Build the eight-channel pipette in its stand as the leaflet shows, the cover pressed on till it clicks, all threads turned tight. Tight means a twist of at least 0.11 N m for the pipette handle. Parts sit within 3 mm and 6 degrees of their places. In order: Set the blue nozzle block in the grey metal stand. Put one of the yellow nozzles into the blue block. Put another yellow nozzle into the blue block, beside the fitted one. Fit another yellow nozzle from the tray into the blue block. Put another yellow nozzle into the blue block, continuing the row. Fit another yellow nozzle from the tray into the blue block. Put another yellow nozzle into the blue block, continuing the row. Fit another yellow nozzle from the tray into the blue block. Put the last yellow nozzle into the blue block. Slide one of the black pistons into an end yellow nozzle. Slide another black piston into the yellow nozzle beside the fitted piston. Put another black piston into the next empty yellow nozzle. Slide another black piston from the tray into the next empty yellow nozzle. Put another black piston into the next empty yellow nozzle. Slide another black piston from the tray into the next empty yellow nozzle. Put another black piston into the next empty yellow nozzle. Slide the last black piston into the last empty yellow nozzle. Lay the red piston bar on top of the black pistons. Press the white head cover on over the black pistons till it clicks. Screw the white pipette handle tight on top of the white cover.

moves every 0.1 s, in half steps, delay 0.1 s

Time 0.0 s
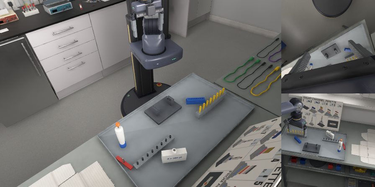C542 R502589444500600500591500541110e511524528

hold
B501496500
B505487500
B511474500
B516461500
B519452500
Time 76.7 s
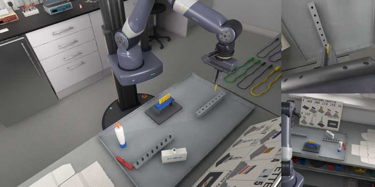C542 R572635408501600500437500578008e514540459

R399478472
R398482473
R398484473
R398486473
R398488473
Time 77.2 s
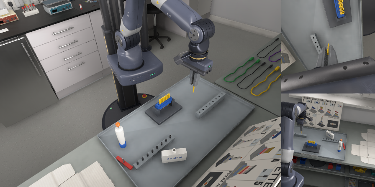C542 R545629401501600500437500578008e498533461

R398490473
R402492474
R408494475
R418498479
R434502483
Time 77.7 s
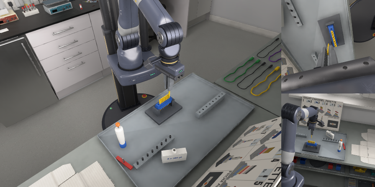C542 R518627393501600500437500578008e487530463

R451506487
R471510493
R485510497
R496506499
hold
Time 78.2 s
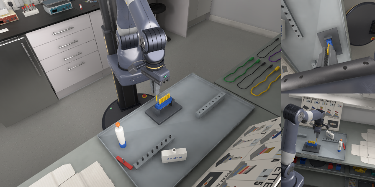C542 R506629390500600500437500578008e484530461

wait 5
R500500500
hold
hold
hold
R508508510
R515518517
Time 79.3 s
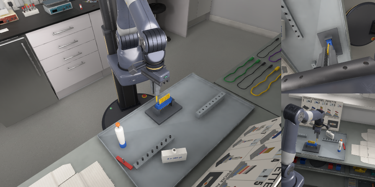C542 R506629390500600500437500578008e484530461

R510524514
R501524506
R499520502
R500518500
R500522500
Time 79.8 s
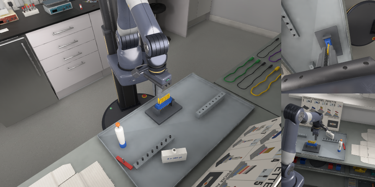C542 R508635392500600500437500578008e485531460

R498528499
R497534501
R499536502
R499530502
R499520502
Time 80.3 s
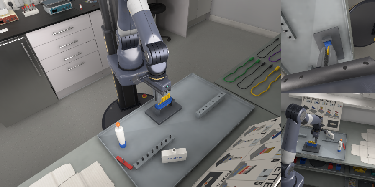C542 R508644392500600500437500578008e487533456

R499510502
R499506502
hold
hold
hold
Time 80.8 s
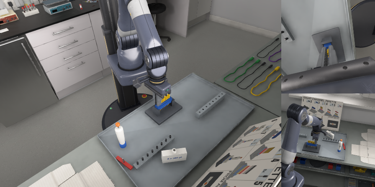C542 R508647392500600500437500578008e488534454

R500498500500500500510
hold
hold
R499500502
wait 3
R497486501
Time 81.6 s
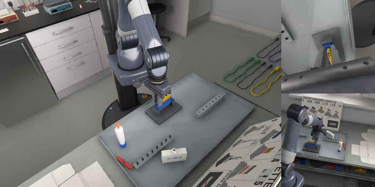C542 R508647392500600500437500578018e488534454

R498472496500500500503
R491468477
R483472453
R474486427
R469498410
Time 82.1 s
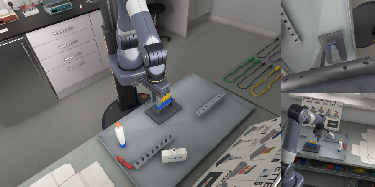C542 R506641385500600500437500578021e486534453

R466506403
R466510403
R464512402
R466514403
R467520404498498499500
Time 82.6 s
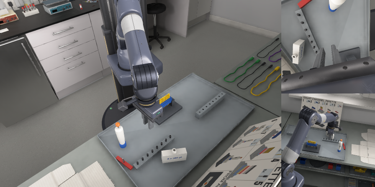C542 R496643358500600501437499578021e485546435

R466524406
R469526417
R474528427
R482530447
R489530466
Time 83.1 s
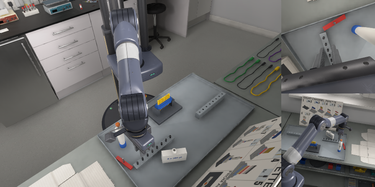C542 R488650335500600501437500577021e482565417

R494524484
R496516495
R498508499
hold
hold
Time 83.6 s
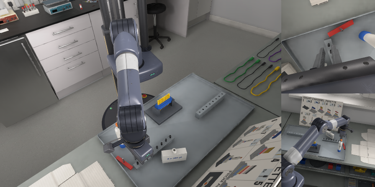C542 R487656332500600500437500577021e481572412

hold
R501498503
R501500503
R497508505
R494518506
R495518504
R498514503
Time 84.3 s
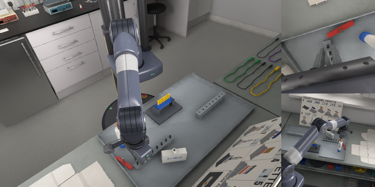C542 R487658332500600500437500577021e481572412

R499506502
hold
hold
R499498502499500502480
hold
R501498503500500500500
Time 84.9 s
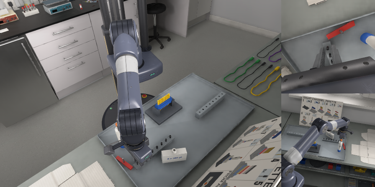C542 R486660332500600500437500577018e481573412

hold
hold
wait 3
R499486502
R501472503
R502454508
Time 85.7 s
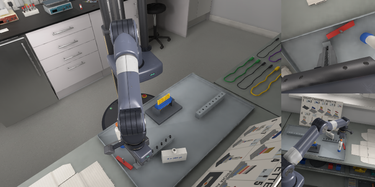C542 R486659332500600500437500577006e481573412

R507444519
R516440542
R526442565
R531450580
R534458587
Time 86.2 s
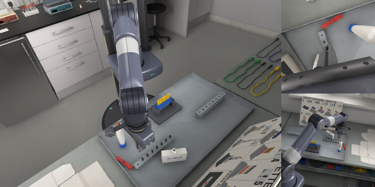C542 R490645341500600499437500577006e482559421

R534466590
R535470592
R535474592
R535476595
R535480595
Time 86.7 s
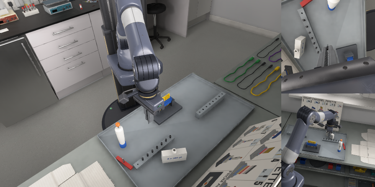C542 R500636365500600499437500577006e485541441

R533484591
R531488583
R526492573
R522498558501502498500
R517504543
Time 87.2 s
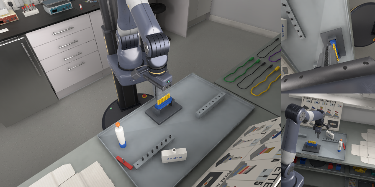C542 R509632389500600499437500577006e486532459

R508508524
R502510511
R501506503
hold
hold
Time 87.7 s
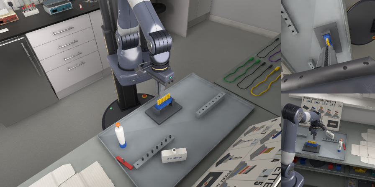C542 R512634395500600500437500578006e486530462

R495506497
R490512493
R492514494
R497512498
R499510502
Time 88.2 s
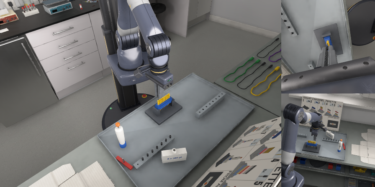C542 R510637394500600500437500578006e486531460

R499508502
R499512502
R500516500
R499518502
R499522502
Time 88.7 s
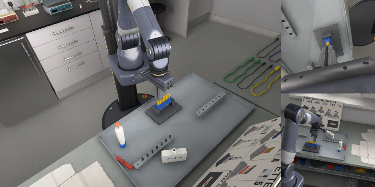C542 R510640394500600500437500578006e487532459

R499522502
R499520502
R499518502
R499516502
R499514502
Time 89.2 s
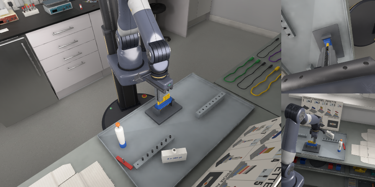C542 R510642394500600499437501578006e487532457

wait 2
R499508502
R499504502502502501511
R499502502
R500500500500500500500
hold
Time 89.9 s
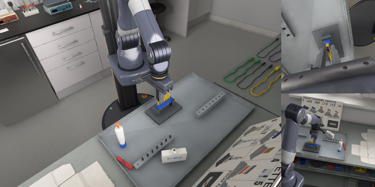C542 R510643394500600500438500578017e487533457

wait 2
R497486501500500500503
R498472496
R492468476
R483474450
R474488427
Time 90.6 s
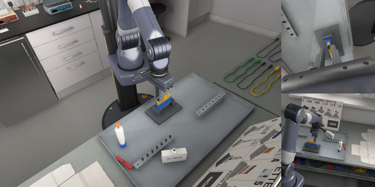C542 R510638392500600500438500578020e487532458

R469500412
R467508404
R467514404
R467520404
R468524407498498499500
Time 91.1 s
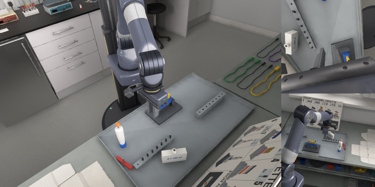C542 R502638368500600500438500578020e486541441

R470528408
R471532414
R472538422
R477538437
R485536454
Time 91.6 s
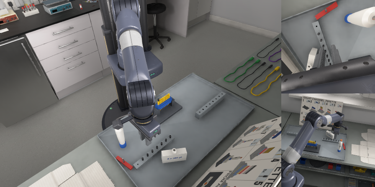C542 R494647343500600500437500578020e484558422

R490532472
R494524487
R498518496
hold
hold
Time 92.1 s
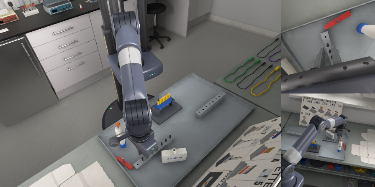C542 R491655336500600500437500578020e483568415

R501498503
hold
hold
hold
R499508502
R498518499
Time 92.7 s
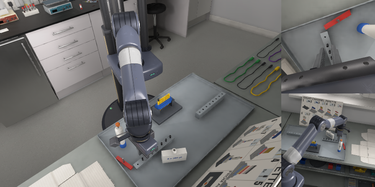C542 R491656336500600500437500578020e483568415

R498520499
R499514502
hold
R499502502
R499500502500500500480
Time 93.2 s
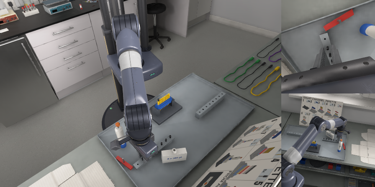C542 R491660336500600500437500578020e483569414

hold
hold
hold
hold
hold
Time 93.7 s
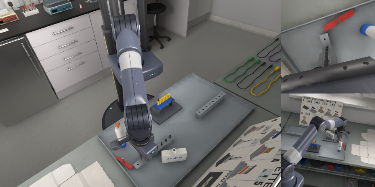C542 R491660336500600500437500578006e483570414

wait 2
R500484500
R501468503
R504448512
R508438527
R518434553
R526442577
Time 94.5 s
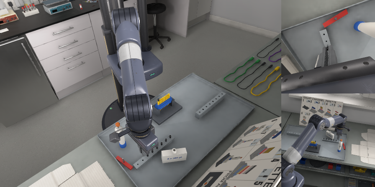C542 R492650338500600500437501578006e483563418

R532448593
R534458597
R538466599502500501500
R535472600
R535474602
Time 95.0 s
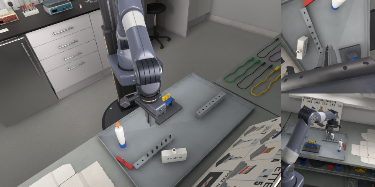C542 R501637362500600499437500578006e486543438

R535478602
R534484594
R529488584500502500500
R523496570
R516502552
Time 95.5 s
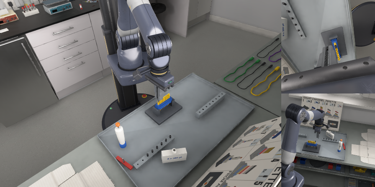C542 R511632388499600499438500578006e486532458

R511508531
R506510513
R501506506
R499502502
hold
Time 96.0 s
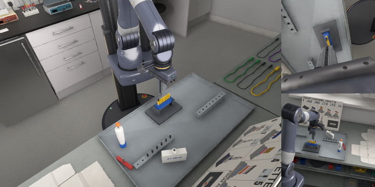C542 R513634396500600500438500578006e487530463

hold
hold
R493506496
R488512492
R492514494
R498512499
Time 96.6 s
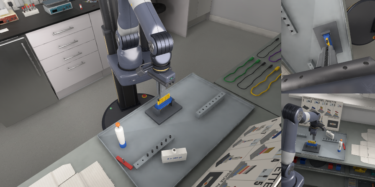C542 R512636395500600500438500578006e487531461

R499510502
R499510502
R500512500
R500514500
R499518502
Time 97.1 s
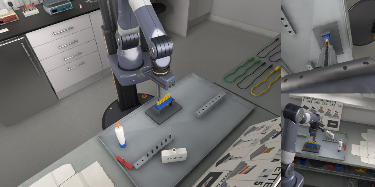C542 R512639395500600500438500578006e487531460

R499520502
R499522502
R499520502
R499520502
R499518502
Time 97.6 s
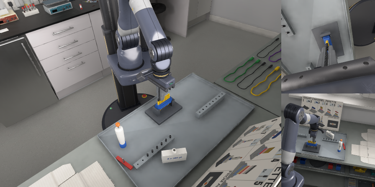C542 R512642395500600499438500578006e488532458

hold
hold
R499508502
R499504502503500499511
R499502502
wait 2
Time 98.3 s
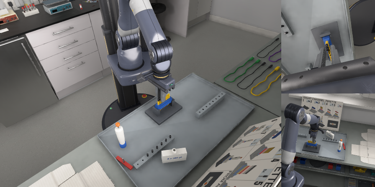C542 R512643395500600500438500578017e488533457

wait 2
R498486499
R498474496498500499503
R493470478
R486474455500500500500
R479486431
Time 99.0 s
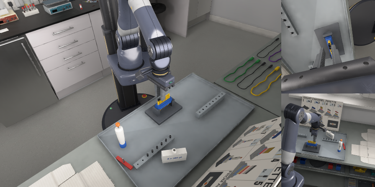C542 R511638392500600500438500578020e487532458

R472498415
R471510406
R471516406
R471520406
R472524407
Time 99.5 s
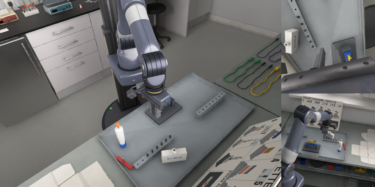C542 R504639367500600501438500578020e487540442

R475528411
R474532416498498499500
R476536427
R479538441
R488536461499500502500
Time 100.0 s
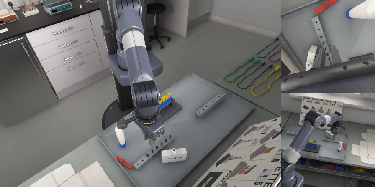C542 R497648345500600501437500578020e485557424

R492532476
R496524488
R499516497
hold
R499500502
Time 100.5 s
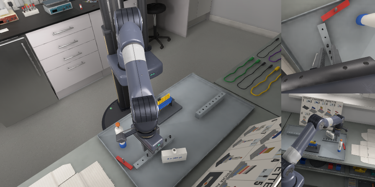C542 R496656340500600500437500578020e485565417

hold
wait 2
R501508503
R501518503
R501520503
R499514502
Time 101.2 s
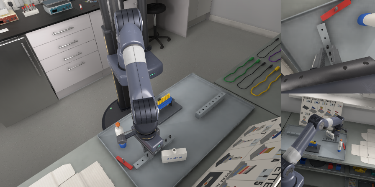C542 R496658340500600500437500578020e485566417

R499506502
R499502502
R499500502500500500480
hold
hold
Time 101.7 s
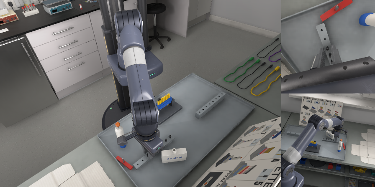C542 R496660340500600500437500578016e485567416

hold
hold
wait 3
R501484503
R501468503
R503452509
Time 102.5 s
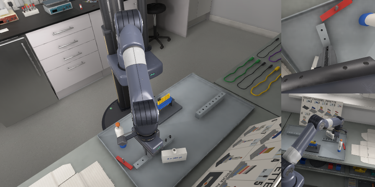C542 R496659340500600500437500578006e485566417

R507440522
R514436548
R522440572
R529446591
R530456596
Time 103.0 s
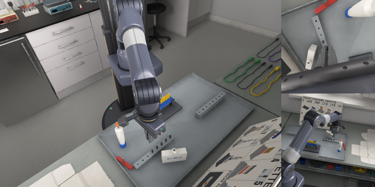C542 R499644349500600500437500578006e486553427

R530464596
R530470596
R532474600501502498500
R532478600
R527484590
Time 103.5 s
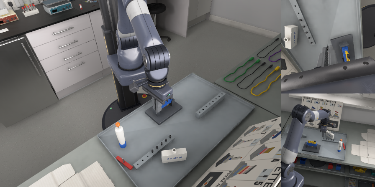C542 R508635376500600500438500578006e487537448

R525490581
R521496566500500500500
R514502548
R508506527
R504510512
